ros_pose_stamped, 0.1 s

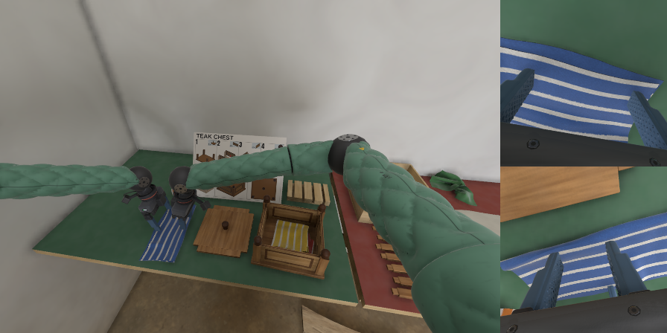R 691 166 74, 4 14 -99, -96 28 0, 47. L 755 273 32, -3 -17 -98, 98 -19 0, 101. Camera 153 -7 716, 79 -10 -60, -13 -99 0
right_pose: {position: {x: 0.6906, y: 0.1662, z: 0.0739}, orientation: {x: -0.597, y: 0.799, z: 0.044, w: 0.055}}
right_gripper: {position: 0.0472}
left_pose: {position: {x: 0.7554, y: 0.2733, z: 0.0319}, orientation: {x: 0.768, y: 0.634, z: -0.068, w: 0.057}}
left_gripper: {position: 0.1013}

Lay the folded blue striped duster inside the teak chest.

right_pose: {position: {x: 0.6909, y: 0.1663, z: 0.0737}, orientation: {x: -0.596, y: 0.800, z: 0.043, w: 0.055}}
left_pose: {position: {x: 0.7462, y: 0.2774, z: 0.0431}, orientation: {x: 0.775, y: 0.626, z: -0.069, w: 0.057}}
left_gripper: {position: 0.0813}
